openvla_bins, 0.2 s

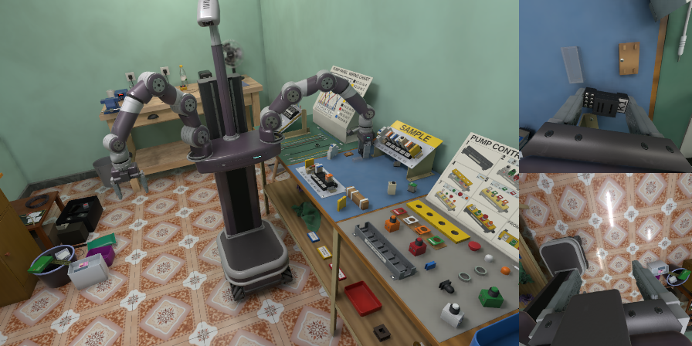R -522 80 1223, 10 86 51, -94 24 -22, 94. L 553 -109 1573, 10 86 50, -4 -50 86, 71. Base. Camera 776, -10 -86 -51

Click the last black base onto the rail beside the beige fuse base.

128 128 128 128 128 128 255 127 121 124 126 127 126 166 128 128 128
